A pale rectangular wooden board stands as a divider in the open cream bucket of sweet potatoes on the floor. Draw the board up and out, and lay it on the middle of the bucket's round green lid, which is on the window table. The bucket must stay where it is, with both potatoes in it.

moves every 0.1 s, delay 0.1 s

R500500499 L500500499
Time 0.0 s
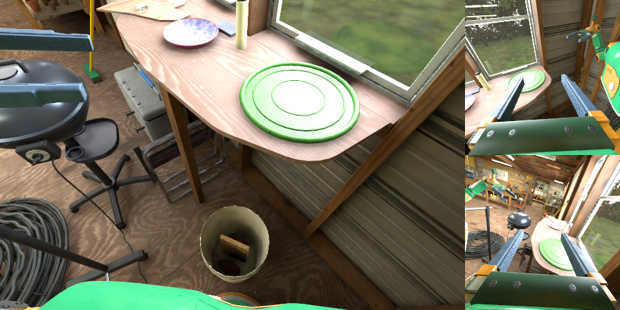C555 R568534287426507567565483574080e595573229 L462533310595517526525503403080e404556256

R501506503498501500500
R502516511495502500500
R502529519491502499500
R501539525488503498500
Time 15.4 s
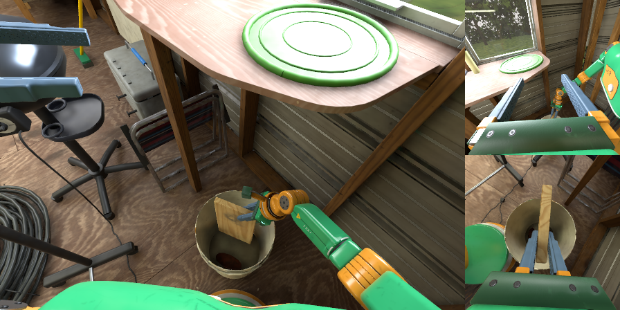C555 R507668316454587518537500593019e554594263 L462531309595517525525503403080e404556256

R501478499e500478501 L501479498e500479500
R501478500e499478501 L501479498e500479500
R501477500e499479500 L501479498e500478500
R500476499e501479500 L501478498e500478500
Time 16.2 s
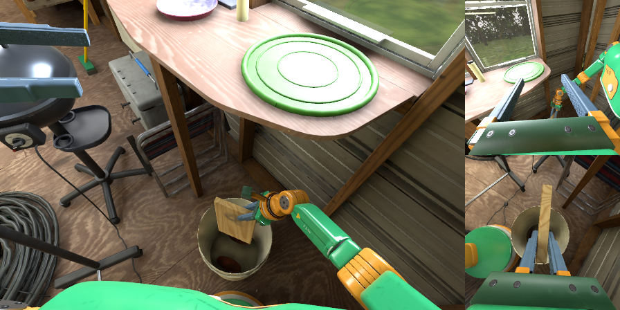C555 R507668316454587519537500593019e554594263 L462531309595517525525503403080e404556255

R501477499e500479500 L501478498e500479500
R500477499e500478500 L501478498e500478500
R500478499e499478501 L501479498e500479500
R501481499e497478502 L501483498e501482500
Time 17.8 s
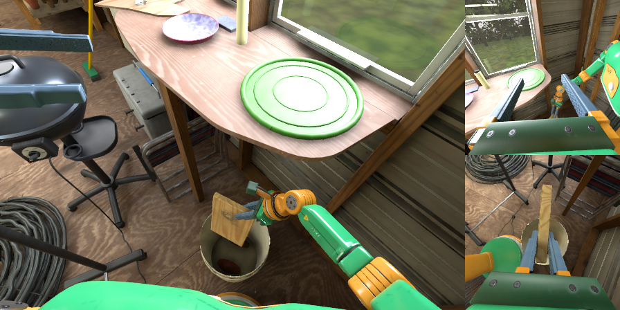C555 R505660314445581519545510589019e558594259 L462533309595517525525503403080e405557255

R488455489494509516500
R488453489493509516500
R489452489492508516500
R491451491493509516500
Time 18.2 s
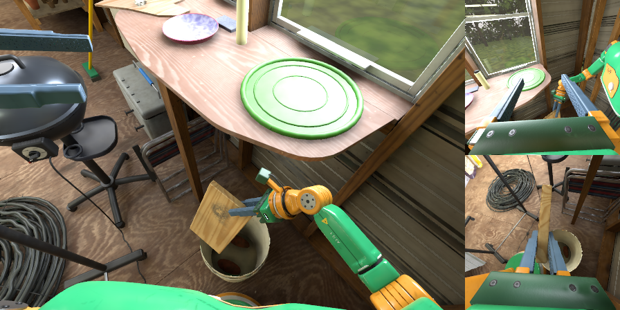C555 R500641310432571518552530580019e565595254 L462533309595517525525503403080e405557256

R493450494494510516500
R496449497494510516500e504501493
R498449499493509516500e502501495
R501450503494510516500
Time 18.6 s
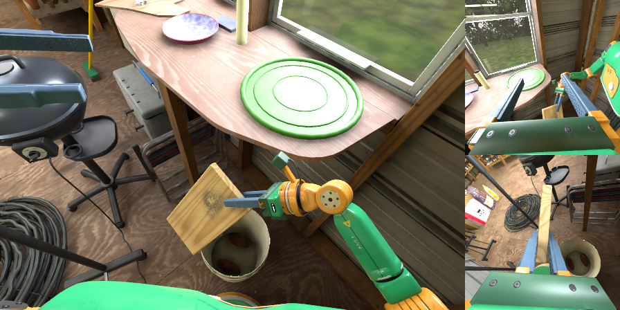C555 R498620308421557522554549568019e569595250 L462533309595517525525503403080e405556256

R505451506495511517500
R509452509495512517500
R512453511495512516500
R514456514496513515500
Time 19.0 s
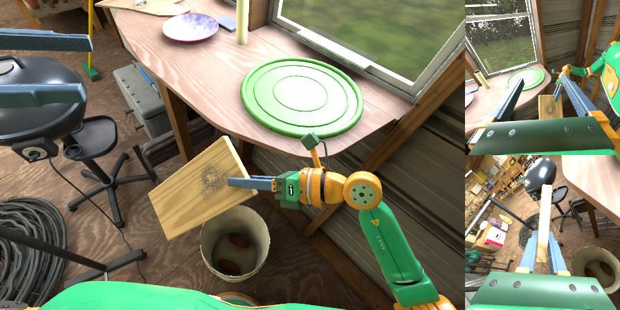C555 R501600311414541531551566554019e571594248 L462533309595517525525503403080e405556256

R518458517496513515500
R522461518496513515500
R525464520497513515500
R528467521497514515500
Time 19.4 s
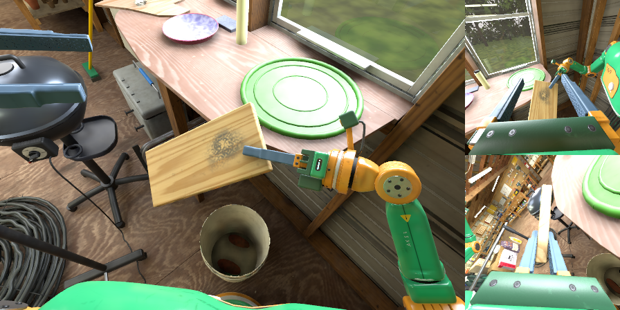C555 R509584319415527544546579540019e573593249 L462533309595517526525503403080e405556255

R531469522497514515500e498500503
R534472523497514515500
R537476523497514515500
R541479524496515514500
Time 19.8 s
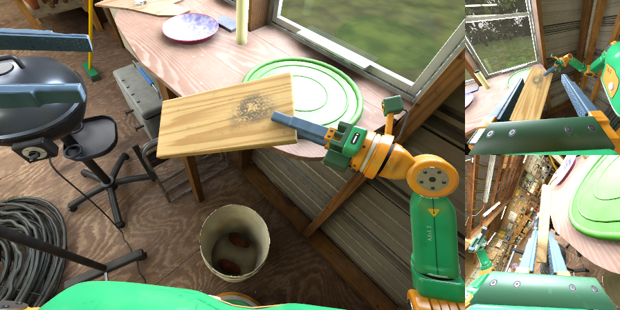C555 R522572328421514559536589527019e574592250 L462533309595517526525503403080e404557255

R544482524496515514500
R547487524496515514500
R550492523496515513500
R553497523495516511500
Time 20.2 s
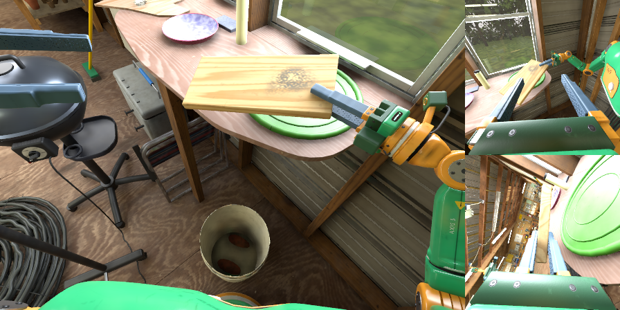C555 R540567339433506574523596514019e576591251 L462533309595517526525503403080e404557255

R554502522494516510500
R549506519494514508500
R542509514495511506500
R532508510497509504500e500497505
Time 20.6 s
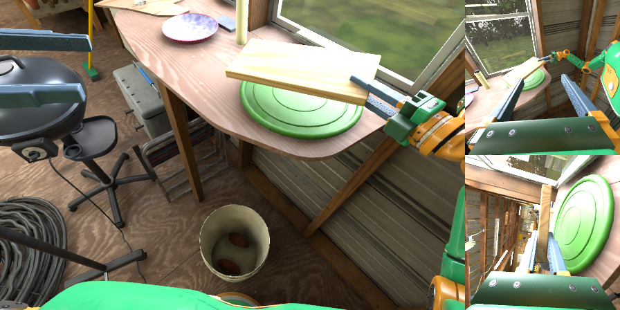C555 R561569348449508585514599499019e578588252 L462533309595517526525503403080e404557255

R523505506498507503500e498499505
R512502503
hold
hold
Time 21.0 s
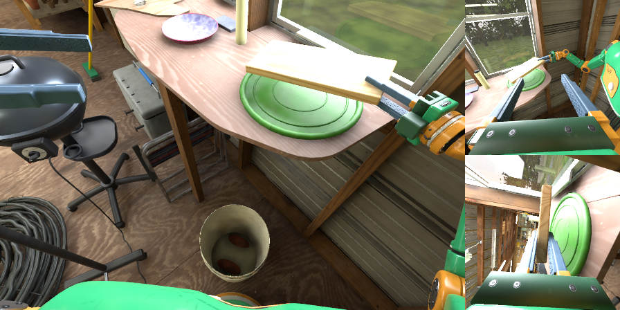C555 R569572351455511589512599494019e579587254 L462533309595517526525503403080e404557255

hold
R500498498502500502500
R499499498
R497503499502498502500
R494509500501496502500
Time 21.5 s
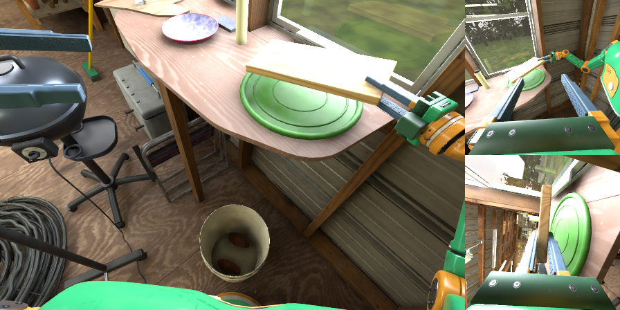C555 R569572351455510589512599495019e579587254 L462533309595517526525503403080e404557255

R493514501501495502500
R492517501500496502500
R495515500500497502500
R498512499
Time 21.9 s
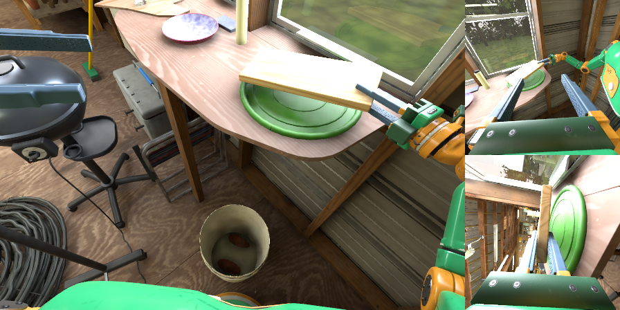C555 R566578351449510585510599495019e577587255 L462533309595517526525503403080e404557255

R500508498
R500505498
hold
hold
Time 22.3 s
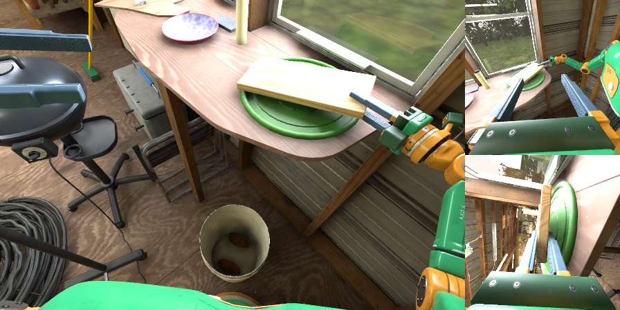C555 R565582351448510585511599494019e576588255 L462533309595517526525503403080e404557255

hold
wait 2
R500497497
hold
R499497498
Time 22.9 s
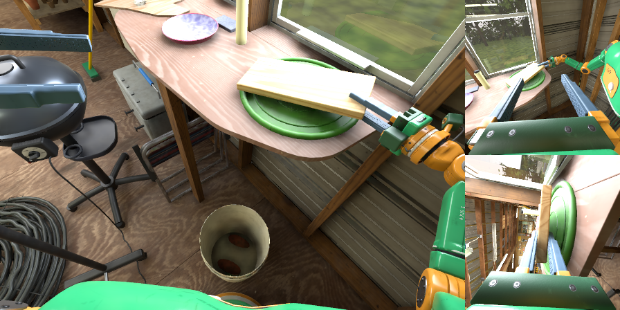C555 R565582351448510585511599494019e576588255 L462533309595517526525503403080e404557255

hold
R500497499502499502500
R500498498500499500533
R500499498500500500500
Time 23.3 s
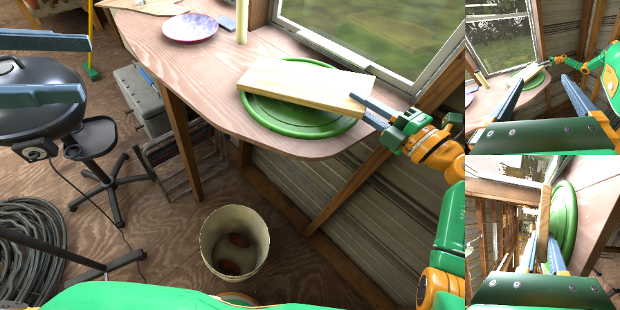C555 R565582351447510584510599495021e577588255 L462533309595517526525503403080e404557255

hold
hold
R500499499500500499500
R499500500497500494500
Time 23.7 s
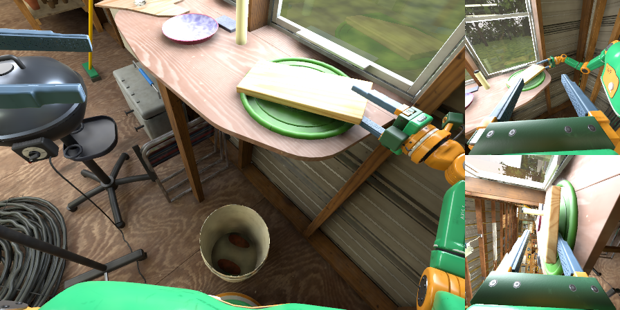C555 R565582351447510584511599494052e577588255 L462533309595517526525503403080e404557256

R498501500493500488500
R498501500491499484500
R499500500491499484500
R502500498491500484500
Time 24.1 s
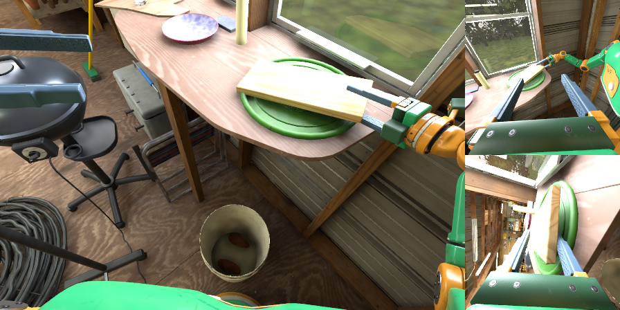C555 R564583352450528582529595485052e580585256 L462533309595517526525503403080e404557255

R505501495491500485500
R511501492493500488500
R516500490495500491500
R518499488498500495500
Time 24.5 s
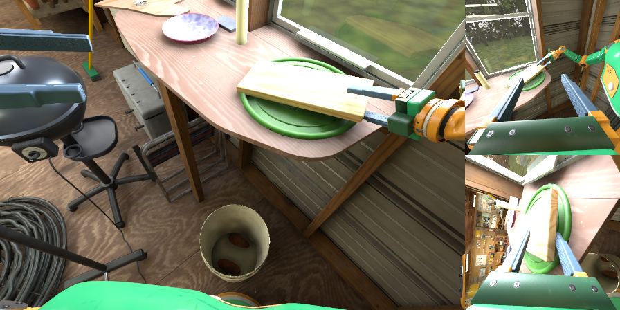C555 R568583350458547577547585474052e585579258 L462533309595517526525503403080e404557255

R519498488
R522494487
R524488485
R522483486
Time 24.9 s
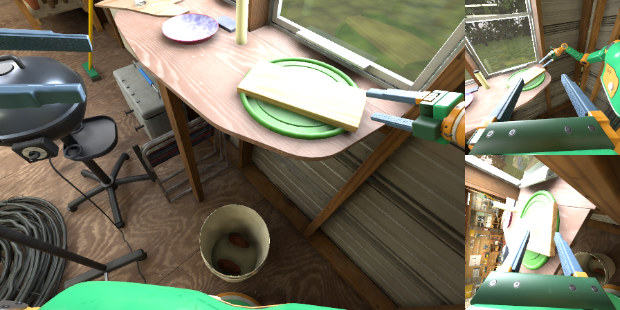C555 R578581345459549577549583474052e590575255 L462533309595517525525503403080e404557256

R519480488e507489500
R514482491e505490502
R510486493e504492502 L500500499
R505493496
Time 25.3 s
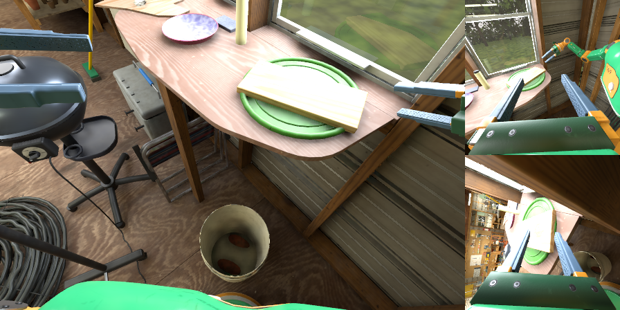C555 R584574341459549577549583473052e592571254 L462533309595517526525503403080e404557256

hold
R500499499
hold
hold
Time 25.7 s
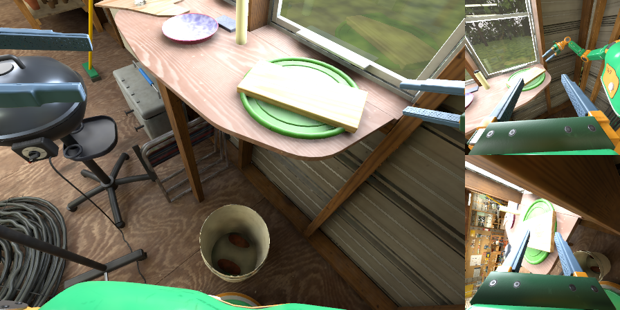C555 R585573341459549577549583473052e593570254 L462533309595517526525503403080e404556256

hold
hold
hold
hold
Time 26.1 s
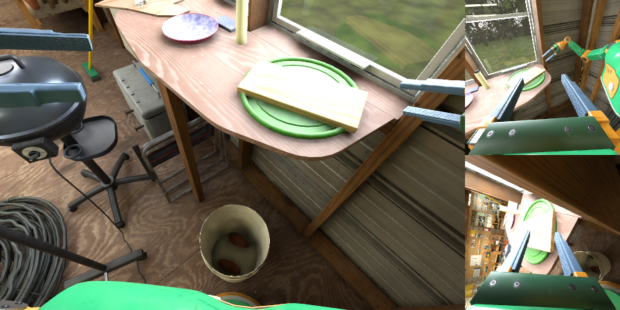C555 R585573341459549577549583473052e593570254 L462533309595517526525503403080e404556256

done
